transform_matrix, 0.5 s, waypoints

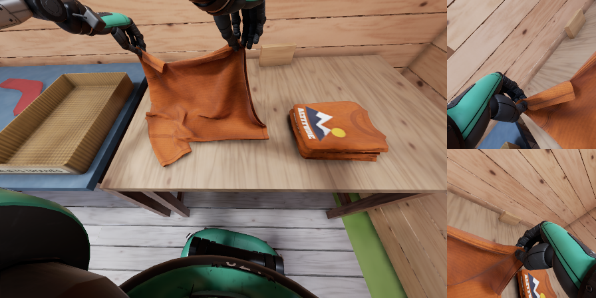R 543 67 1061, 29 -14 -95, 92 -25 31, 0, tips 17 46 122, 22 60 126, 4 56 124, -12 53 122, -27 55 109. L 637 406 990, 32 -3 -95, -91 25 -32, 0, tips 16 -46 122, 19 -60 125, 4 -56 125, -12 -53 121, -28 -55 109. Base. Head 11 46. Camera 161 16 1218, 53 14 -84, 20 -98 -4
right matrix: 0.276 0.918 0.286 0.543 0.960 -0.246 -0.136 0.067 -0.054 0.312 -0.949 1.061; gripper: 0.000; thumb: 0.017 0.046 0.122; index: 0.022 0.060 0.126; middle: 0.004 0.056 0.124; ring: -0.012 0.053 0.122; little: -0.027 0.055 0.109
left matrix: -0.247 -0.913 0.324 0.637 -0.968 0.251 -0.030 0.406 -0.054 -0.321 -0.946 0.990; gripper: 0.000; thumb: 0.016 -0.046 0.122; index: 0.019 -0.060 0.125; middle: 0.004 -0.056 0.125; ring: -0.012 -0.053 0.121; little: -0.028 -0.055 0.109
base: 0.000 0.000 0.000
head: 0.200 0.801

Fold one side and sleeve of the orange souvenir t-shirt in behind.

right matrix: 0.200 0.926 0.319 0.581 0.980 -0.190 -0.062 0.043 0.003 0.325 -0.946 1.024; thumb: 0.019 0.069 0.110; index: 0.020 0.042 0.118; middle: 0.004 0.050 0.121; ring: -0.012 0.055 0.122
left matrix: -0.172 -0.921 0.348 0.658 -0.979 0.200 0.045 0.390 -0.111 -0.333 -0.936 0.973; thumb: 0.019 -0.068 0.110; index: 0.020 -0.042 0.119; middle: 0.004 -0.049 0.121; ring: -0.012 -0.054 0.121
